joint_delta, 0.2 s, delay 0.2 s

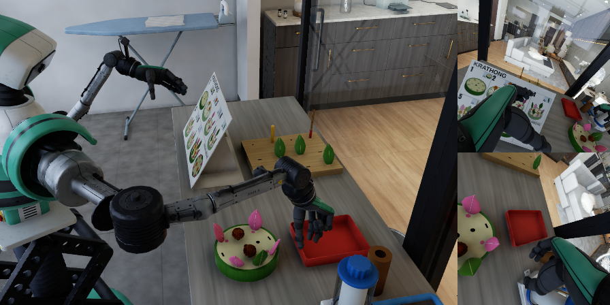R joints 73 89 -68 77 86 -66 -20, 440 -630 156, -25 -22 -94, 96 6 -27, 39, tips 15 20 125, 24 73 126, 6 74 126, -10 40 66, -21 39 59. L joints 44 21 -17 115 61 -77 59, 502 8 325, -12 -85 -51, -99 13 2, 96, tips 15 12 123, 21 -106 124, 4 -106 125, -13 -107 122, -28 -104 102. Torso joints 259. Base. Camera -166 -1035 867, 56 63 -54, 74 -68 -3

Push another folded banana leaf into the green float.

R501445518389561503214499t500500500i500501500m500500500r500500500l500500500 B500500500
